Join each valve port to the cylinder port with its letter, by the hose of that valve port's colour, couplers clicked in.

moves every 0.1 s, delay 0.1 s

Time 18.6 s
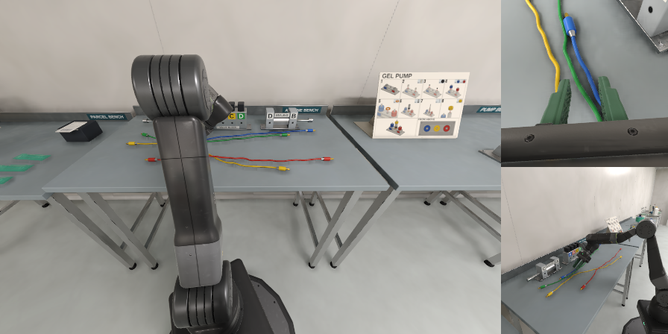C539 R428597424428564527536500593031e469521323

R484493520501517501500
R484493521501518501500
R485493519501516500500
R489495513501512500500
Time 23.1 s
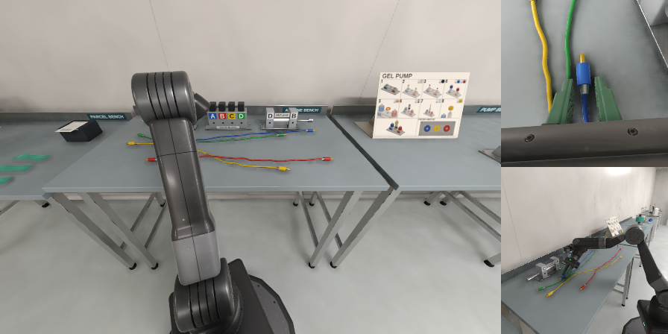C539 R403603428428569511515500599023e458529335

R494499499
hold
hold
R500499499500500500477
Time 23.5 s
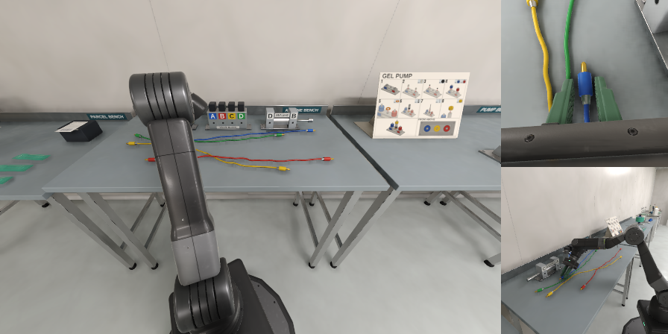C539 R401603429428569511515500599023e457529335

hold
R500500499
hold
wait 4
R502492500500503500500
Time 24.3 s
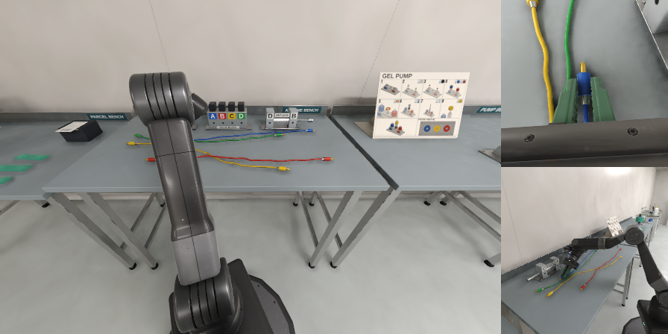C539 R401603429428569511515500599014e457529335

R503484501500506500500
R505476501501511500500
R505474502501516500500
R505476502501518500500
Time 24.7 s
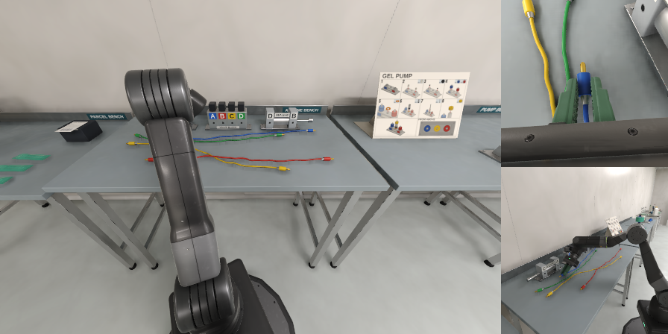C539 R402597429430569517524500597014e458526331

R504482503500518500500
R504487502500519500500
R505490501500519499500
R505491500500519499500
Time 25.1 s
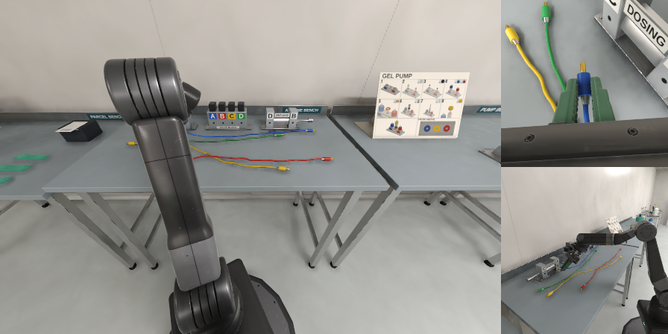C539 R404589431437569536550500587014e458521321

R505493500500518500500
R505495499500518500500
R506496498500519500500
R506497497500519499500
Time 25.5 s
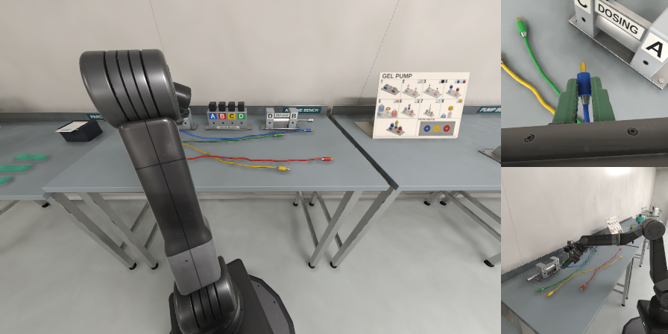C539 R406587431447569550569500573014e458518314

R507498497501519499500
R507500498501519500500
R507502498500519501500
R507503499500519500500
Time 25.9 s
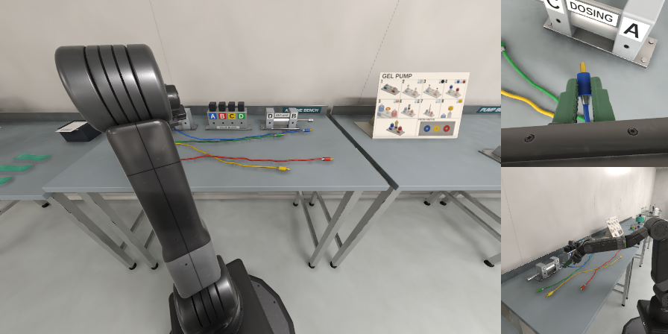C539 R409586430466569564588499548014e457517309

R508504500500519500500
R508507502500518500500
R508510505500518500500
R507512506501516500500
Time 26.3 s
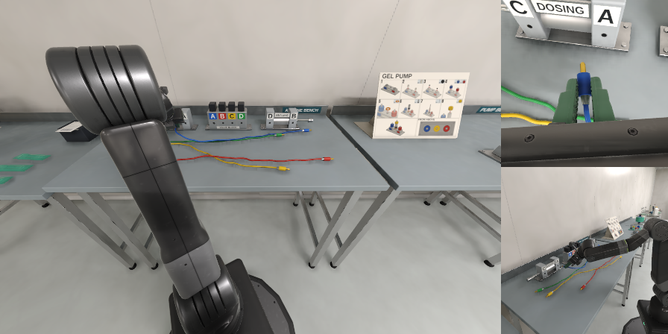C539 R412588431484570570598500522014e454517309

R506512507501513500500
R505509506500510501500
R503506504500506501500
hold
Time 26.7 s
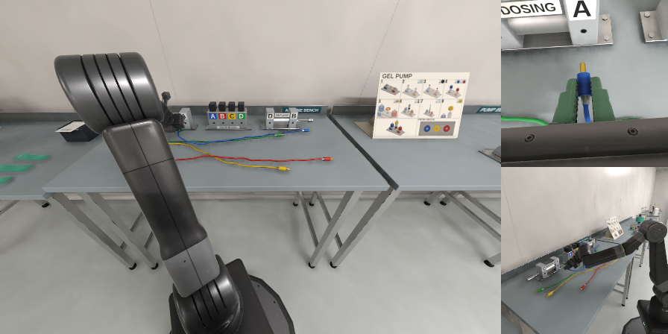C539 R415594434499569572600500502014e451520314

R501500499500501500500
hold
hold
R501499507
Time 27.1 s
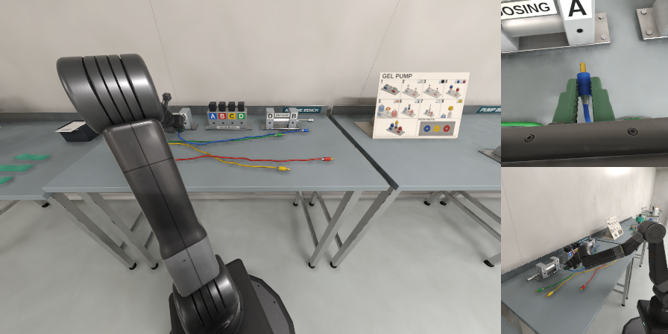C539 R415594434500569572600500500014e450520315

R501499514
R500500518500501500500
R499499519
R500498516
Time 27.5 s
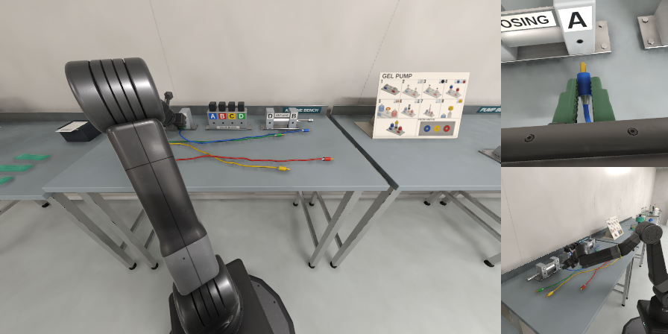C539 R415595439501570572600500499014e449522319

R501499511
R501498508
R500499508
R500500509
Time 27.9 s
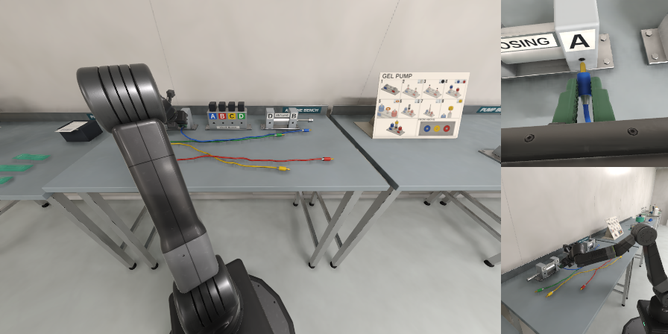C539 R415594445501569572600500499014e447524323

R500500510
R501499512
R500500515
R500500515
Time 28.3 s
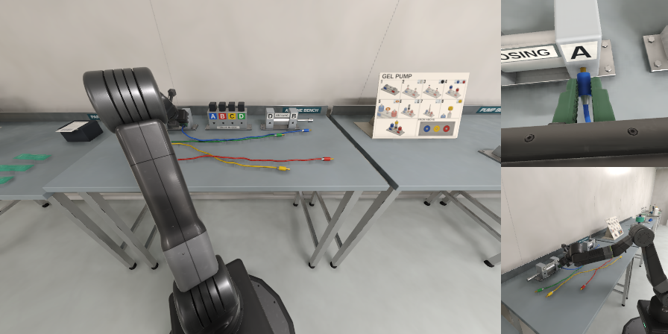C539 R415594449501570571600500499014e446526326

R500501519
hold
hold
R500501509
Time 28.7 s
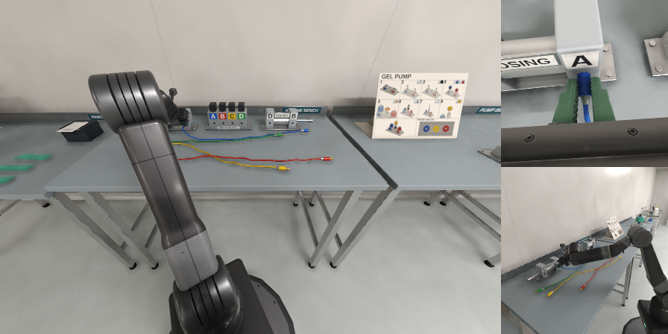C539 R415594451501572570600500499014e445527329

R501500504
R501500499
R501499495
R501499494
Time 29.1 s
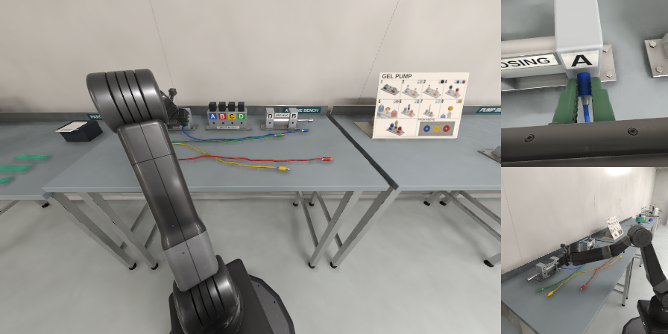C539 R415594450500570571600500499014e446526327

hold
hold
R502499497500501500510
R501499500499500500513
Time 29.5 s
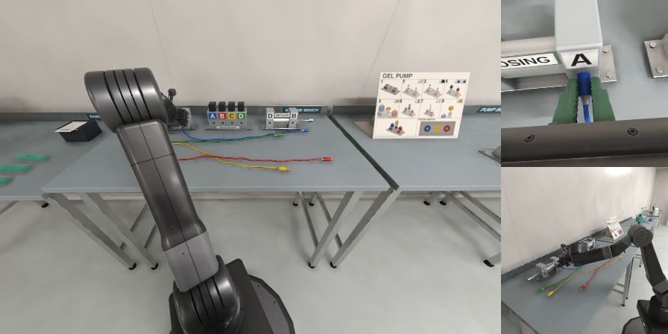C540 R415595449500569572600500499014e446526325

hold
R501499499500501499500
hold
R500498499
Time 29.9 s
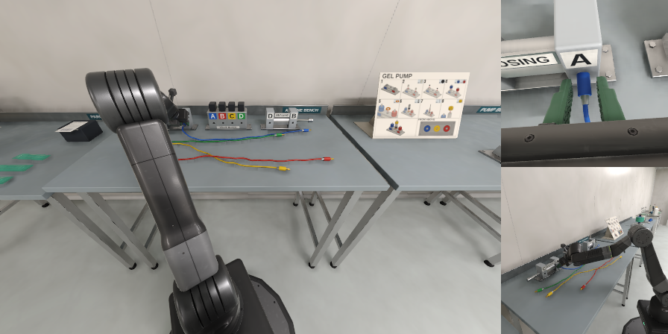C539 R415594450501570572600500499027e446526326

R501492496500503500500
R503485492500506501504
R511481490500508500500
R522483490500510500509
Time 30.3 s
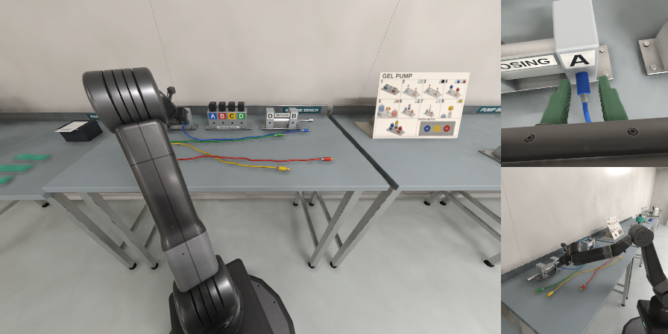C539 R415591448504570572600500494031e446526325

R537490494501511500500
R549497497501510500509
R554501499500510500500
R555500498500510500509
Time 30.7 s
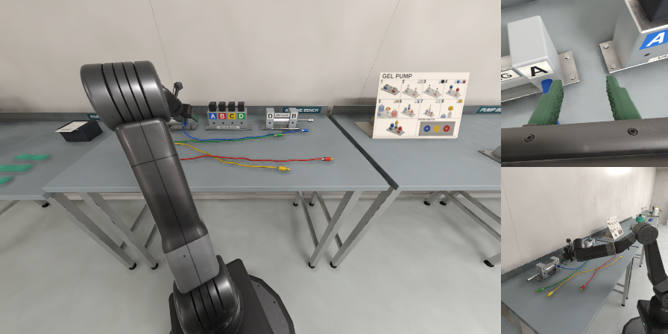C539 R430587446515569571598500480049e451523321

R556501498500510500500
R556500498501511499508
R555500498500511499500
R555500498500510500505
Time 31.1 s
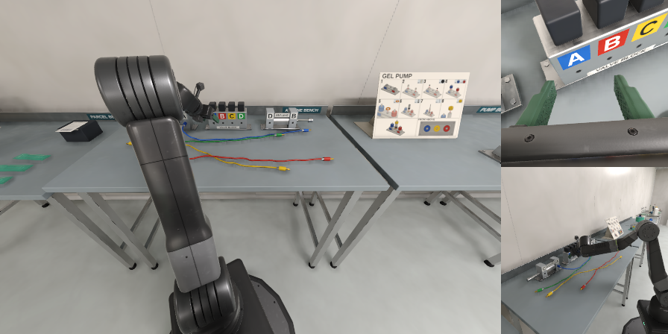C539 R454588445525569568594500465066e458521320

R555500497501510500500
R555499497501510499503
R555499497500510499500
R555499496500511500500
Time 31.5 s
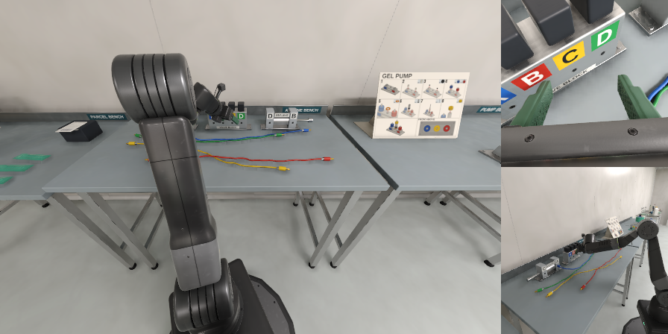C539 R478588445535568564587500451074e464520321

R555499496501511500500
R555499496501510499500
R555499495500510499500
R554498495500510500503
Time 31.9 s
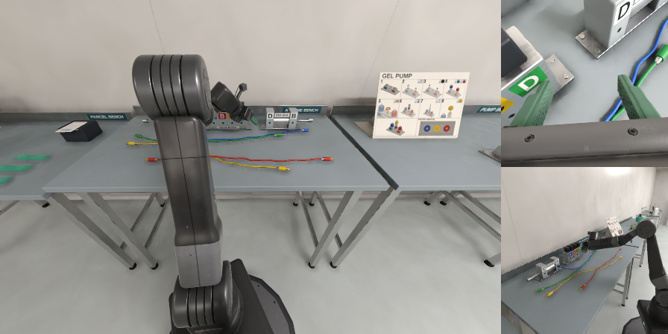C539 R502588444545568558579500439074e470521323

R554498495500510500500
R554499495500511499500
R554499495501511499500
R554500496501510499500
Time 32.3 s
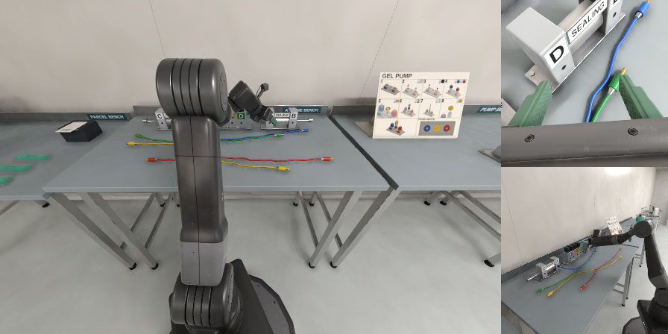C539 R525588442553568550568500427077e476523327

R554501496500510499500
R554504497500510499500
R553506499501510499500
R551508500501510499500
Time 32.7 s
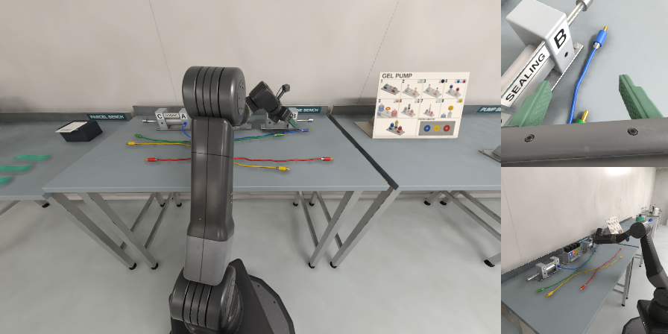C539 R549589441561568542557500418077e484527333

R544510502500509500500
R535510503500507500500
R524508502500504499500
R514504500500502499500
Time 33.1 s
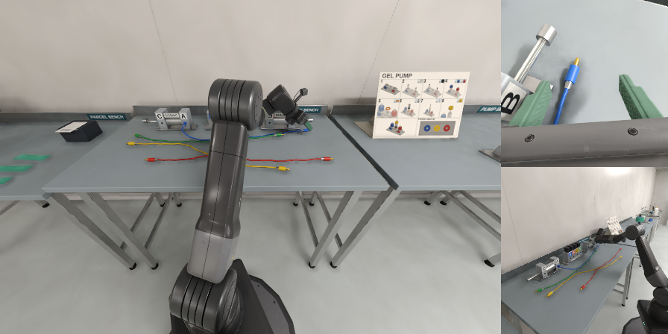C539 R568594442566568533546500411077e493534342

R506501499
R501500499
hold
hold
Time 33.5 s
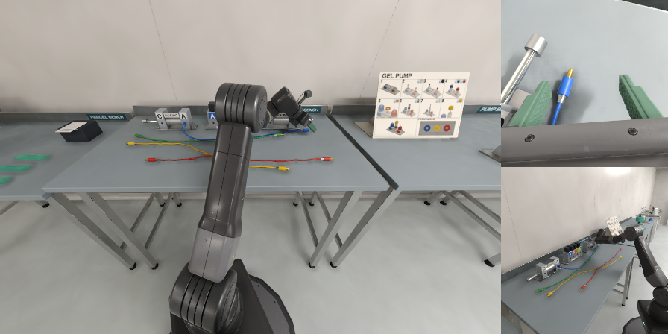C539 R572595442567567532544499410077e494536343

hold
hold
R498498499
hold
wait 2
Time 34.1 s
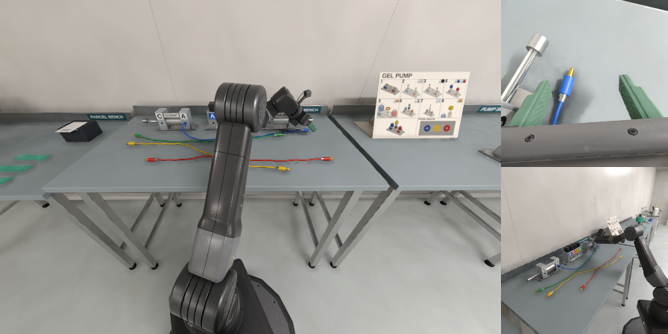C539 R572595443567567532544499410077e494535343

R502505502501501500500
R504511504
R505514504
R504511503
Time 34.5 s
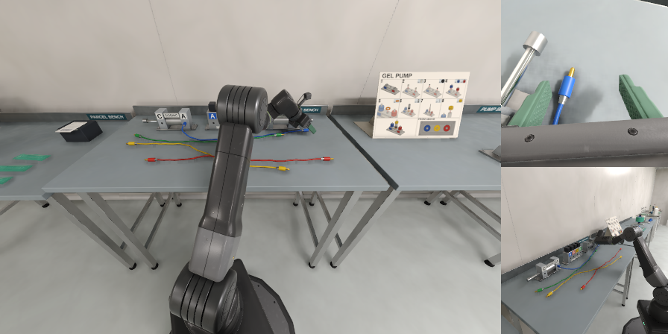C539 R573599444567567532543500410077e495537345

R503511503
R502509502
R501504500
hold
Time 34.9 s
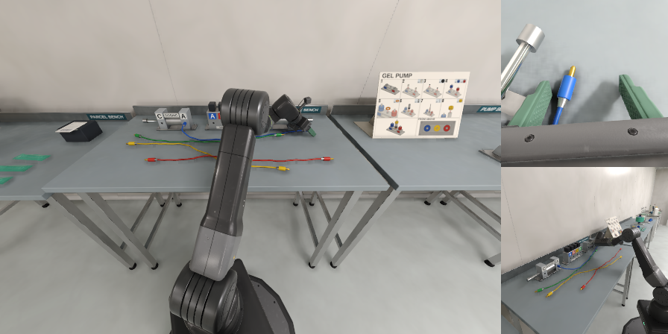C539 R574603445567567532543500410077e496539347

R500499499
R500499499501500500460
R500499499501500500460
R499499499500500500460
R499499499
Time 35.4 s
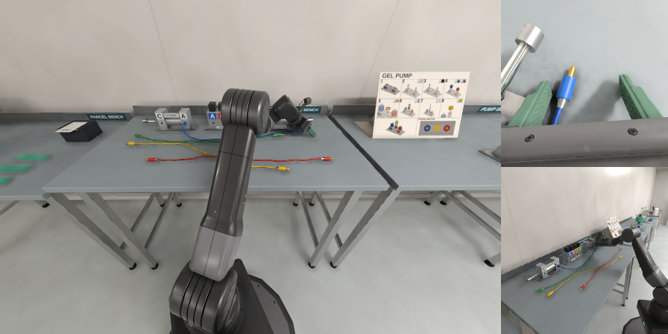C539 R575603445567567533543501410077e497539347

R500499499500500500460
R500499499500500500461
hold
hold
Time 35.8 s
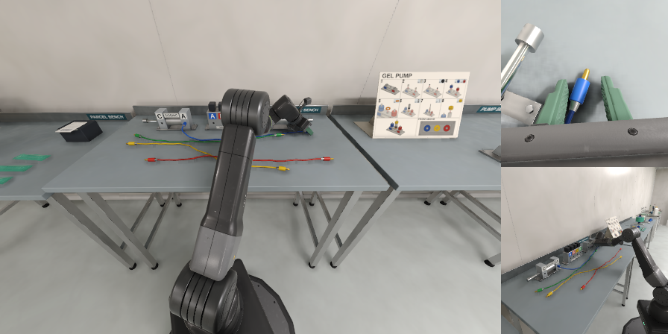C539 R575603445567567532543500410037e497540348

hold
hold
hold
hold
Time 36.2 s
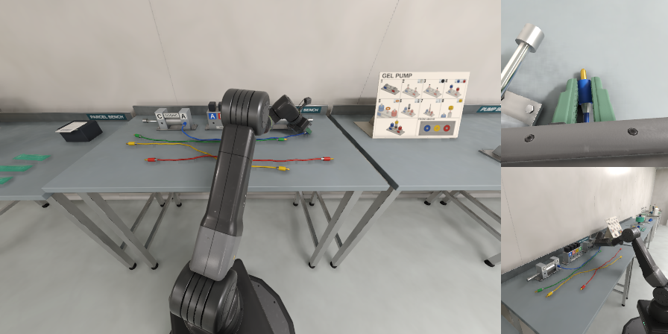C539 R575603445567567532543500410015e497540348

hold
hold
R500499499500500500510
R500499499500500500505
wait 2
R498499498
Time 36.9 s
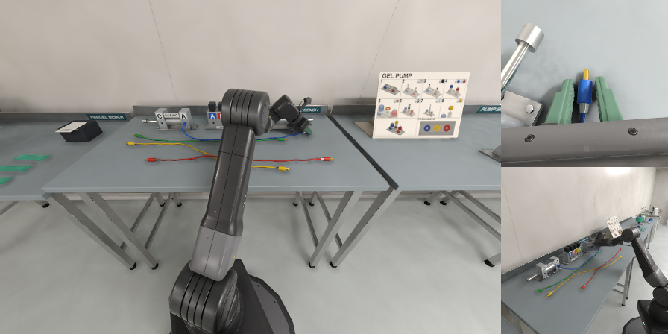C539 R575603445567567532543500410025e497540348

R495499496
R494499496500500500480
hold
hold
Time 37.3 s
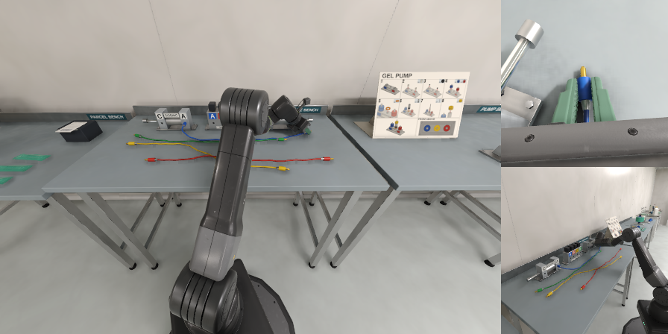C539 R573603445567567532543500410015e496539347

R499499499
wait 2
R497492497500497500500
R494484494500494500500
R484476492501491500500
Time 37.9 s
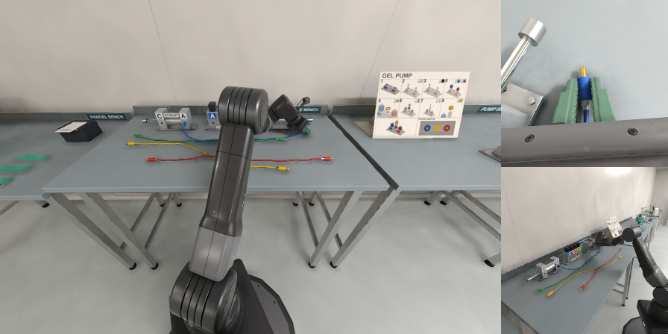C539 R572601444566567534546500411015e495538346

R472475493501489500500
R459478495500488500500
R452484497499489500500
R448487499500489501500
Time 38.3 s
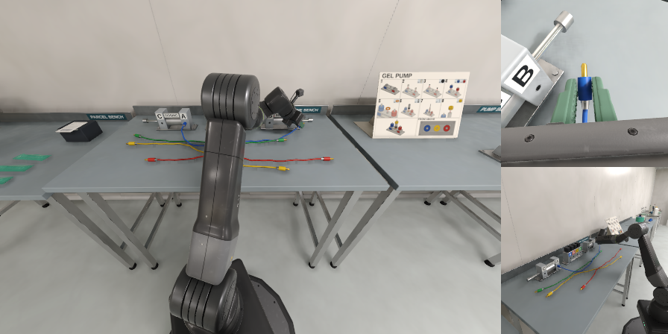C539 R559592442560567545560500420016e490529336

R447488499500489501500
R447489497500488500500
R446491496500487500500
R446492494500487500500
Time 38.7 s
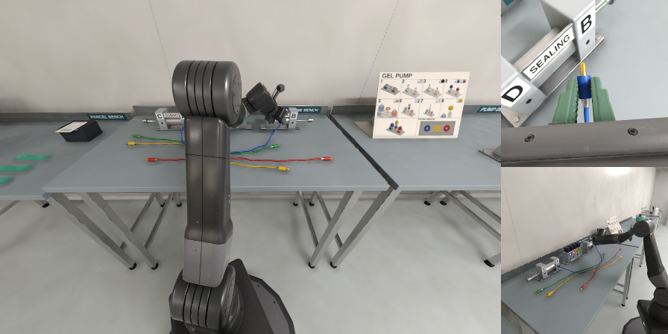C539 R536588442551567554572500431014e482523327

R446494493500486500500
R446496493500485501500
R446497492500485501500
R446498491500485500500
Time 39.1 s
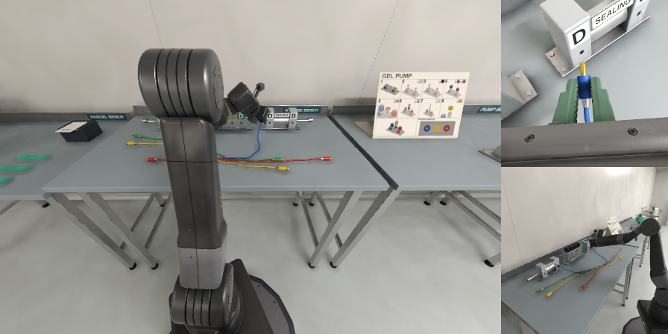C539 R513586439539567564585500448014e475518318

R445499491500485500500
R445501491500485501500
R445503492500485501500
R446506494500485500500
